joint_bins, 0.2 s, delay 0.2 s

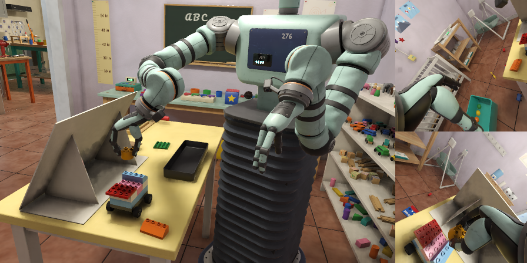R joints 62 33 -58 85 80 -135 159, 552 -173 172, -1 -1 -100, 56 -83 0, 24, tips 12 20 104, 17 57 105, 3 57 105. L joints 28 -6 2 123 41 -136 52, 471 173 243, 0 0 -100, -100 0 0, 81, tips 13 10 103, 18 -89 104, 3 -90 105. Torso joints 277. Base. Camera 938 341 457, -75 -57 -33, -61 79 5

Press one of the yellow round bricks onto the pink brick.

125 125 125 122 119 138 123 29 128 128 128 128 128 128 128 128 128 128 128 128 128 128 128 128 255 128 128 128 128 128 128 128 128 128 128 128 128 128
